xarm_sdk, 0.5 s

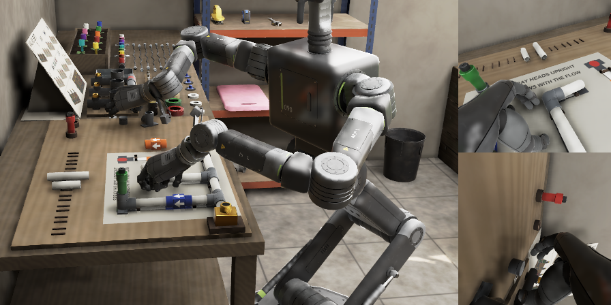R 372 -525 917, -18 -80 -58, 97 -23 0, 61, tips 15 9 124, 23 84 126, 7 85 125, -10 40 66, -21 40 60. L 506 -31 891, -20 -42 -89, -90 44 0, 52, tips 15 -13 124, 24 -80 126, 7 -80 126, -10 -40 66, -22 -39 59. Base. Camera 1194 1227 1571, -53 -75 -38, -82 57 2
right.set_servo_cartesian([372.2, -524.6, 916.6, 179.9, 54.9, 76.9])
right.set_gripper_position(538)
right.move_thumb(14.8, 9.0, 124.4)
right.move_index(23.4, 84.5, 125.6)
right.move_middle(6.6, 85.0, 125.1)
right.move_ring(-9.6, 40.2, 65.6)
right.move_little(-20.9, 39.6, 59.5)
left.set_servo_cartesian([506.3, -30.8, 891.5, -179.9, -27.6, -115.9])
left.set_gripper_position(459)
left.move_thumb(14.5, -13.4, 124.4)
left.move_index(24.0, -80.1, 125.9)
left.move_middle(6.5, -80.5, 125.5)
left.move_ring(-9.7, -40.0, 66.1)
left.move_little(-21.7, -39.0, 59.4)
base.move(0.0, 0.0, 0.0)

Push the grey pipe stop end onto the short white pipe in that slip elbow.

right.set_servo_cartesian([372.9, -525.0, 901.8, 179.8, 54.9, 76.8])
right.set_gripper_position(317)
right.move_thumb(14.8, 23.0, 124.4)
right.move_index(23.4, 71.6, 125.6)
right.move_middle(6.6, 71.9, 125.2)
right.move_ring(-9.6, 40.1, 64.9)
right.move_little(-21.4, 39.4, 58.9)
left.set_servo_cartesian([506.2, -30.9, 891.6, -179.9, -27.7, -115.9])
left.set_gripper_position(458)
left.move_thumb(14.0, -12.7, 125.2)
left.move_index(24.0, -80.2, 125.9)
left.move_middle(5.7, -80.3, 125.6)
left.move_ring(-9.7, -40.7, 65.3)
left.move_little(-21.6, -39.0, 59.4)
base.move(0.1, 0.1, 0.0)
